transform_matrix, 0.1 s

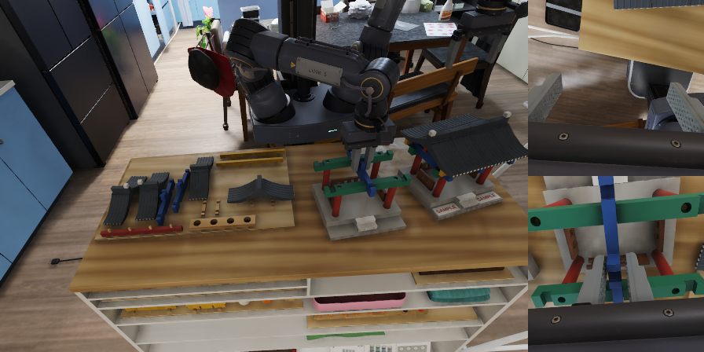R 540 6 150, -1 -1 -100, -1 -100 1, 20. L 340 372 287, 0 0 -100, 0 -100 0, 110. Base. Camera 1066 -274 650, -73 5 -68, 14 99 -8
right matrix: 1.000 -0.007 -0.010 0.540 -0.007 -1.000 -0.006 0.006 -0.010 0.006 -1.000 0.150; gripper: 0.020
left matrix: 1.000 0.000 -0.002 0.340 0.000 -1.000 -0.002 0.372 -0.002 0.002 -1.000 0.287; gripper: 0.110
base: 0.000 0.000 0.000

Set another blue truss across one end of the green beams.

right matrix: 1.000 -0.006 -0.010 0.539 -0.006 -1.000 -0.005 0.006 -0.010 0.005 -1.000 0.173
left matrix: 1.000 0.000 -0.002 0.340 0.000 -1.000 -0.001 0.372 -0.002 0.001 -1.000 0.287
